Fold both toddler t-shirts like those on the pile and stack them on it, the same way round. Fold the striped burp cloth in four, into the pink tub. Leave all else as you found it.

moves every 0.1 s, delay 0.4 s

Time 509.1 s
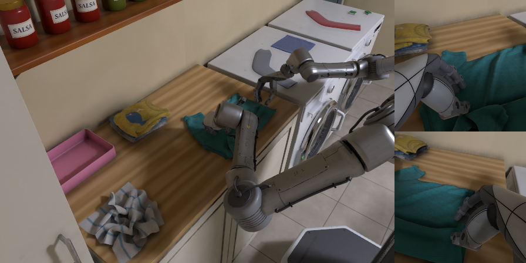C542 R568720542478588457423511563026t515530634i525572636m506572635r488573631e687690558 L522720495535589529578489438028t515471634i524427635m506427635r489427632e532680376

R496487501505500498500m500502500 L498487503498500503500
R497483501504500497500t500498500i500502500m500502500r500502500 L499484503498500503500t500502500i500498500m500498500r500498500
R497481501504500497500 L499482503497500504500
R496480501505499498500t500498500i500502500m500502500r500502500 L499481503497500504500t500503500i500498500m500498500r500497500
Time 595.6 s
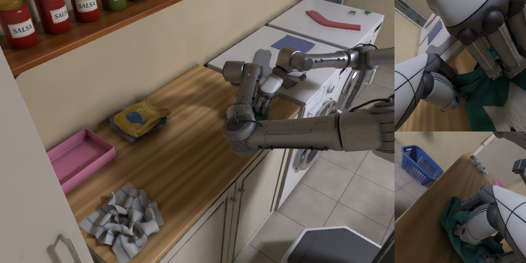C542 R566718526480598502438489423003t518545633i528563635m507566636r489560632e675680564 L545718543486598511438500422002t518454632i526435636m507436636r489443632e533669431

Rt504532483 Lt504469483
Rt504532483 Lt504469483
Rt504532483 Lt504469483
Rt504532483 Lt504469483
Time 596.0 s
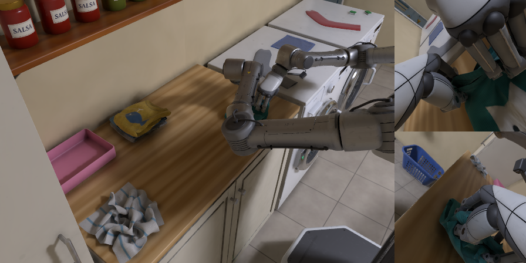C542 R566716526481598503438491422003t518545633i528563635m507565636r489560632e674679564 L545716542486598511438500422002t518454632i526435636m507436636r489443632e533667431

Rt504532483 Lt504469483
Rt504532483 Lt504469483
Rt504532483 Lt504469483
Rt504532483 Lt504469483
Rt504532483 Lt504469483
Rt504532483 Lt504469483
Rt504532483 Lt504469483
Rt504532483 Lt504469483
Rt504532483 Lt504469483
R500496498t504532483 L499496498t504469483
R498492496501500500500t504532483 L498492496t504469483e496493500
R497490495t504532483 L497489495t504469483
R497490494501501500500t504532483 L497489494t504469483
R497489494t504532483 L497489494501500501500t504469483
R497489493501500500500t504532483 L497489494t504469483
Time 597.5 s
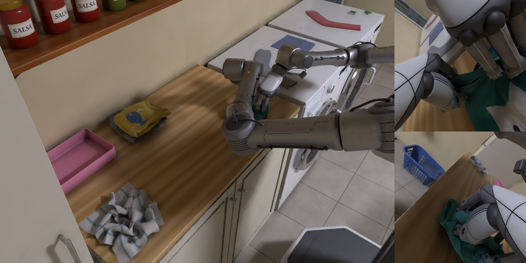C542 R566715526481598504438491422003t518545633i528563635m507565636r489560632e673678564 L545716542486598511438500422002t518454632i526435636m507436636r489443632e532667431

R497489493502499500500t504532483 L496489494t504469483
R497490494t504532483 L496489494t504469483
R496490494501500500500t504533482 L497490494500500501500t504469483
R496489493t504533482 L497490494t504469483
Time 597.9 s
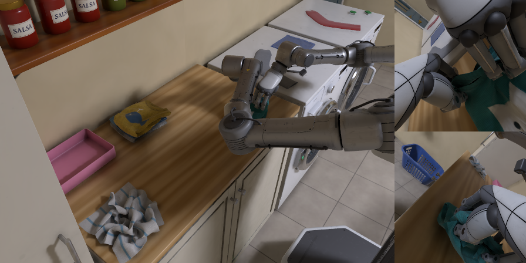C542 R565711524481598505437492423003t518545633i528563635m507565636r489560632e671677565 L544711540486598512438501422002t518454632i526435636m507436636r489443632e530664429

R496490493501500501500t504532483 L496490494t504469483
R496490493502500501500t504532483 L496490494501501501500t504469483
R496490493t504533482 L496490493t504469483
R496490493t504533482 L496490493t504469483
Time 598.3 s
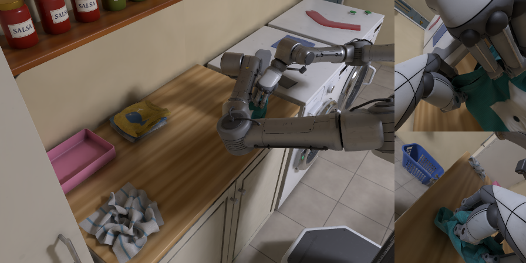C542 R563707522481598507438494422003t518545633i528563635m507565636r489560632e668675565 L542707538485598512438500422002t518454632i526435636m507436636r489443632e528662426

R495491492501501500500t504533482 L495491493501500500500t504469483
R495491491t504533482i494480491 L495491492t504469483
R495490491501500500500t504533482 L495491491t504469483
R495490491501500500500t504533482i495479491 L495491491501501500500t504469483
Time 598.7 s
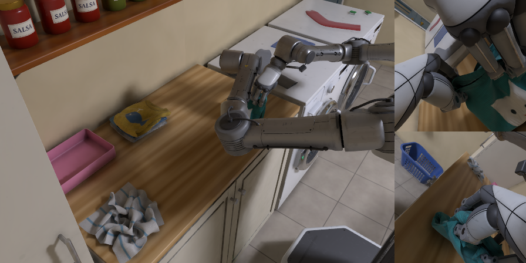C542 R561703519481598509438495422003t518545633i528563635m507565636r489560632e664674565 L540703536484598513437500422002t518454632i526435636m507436636r489443632e527661424

R495491491t504533483 L495491492t504469483
R494491491501500501500t504533483 L494491491501500500500t504469483
R494491492t504533482 L494491491t504469483
R495491491501501500500t504533482r500498499 L495492492t504469483
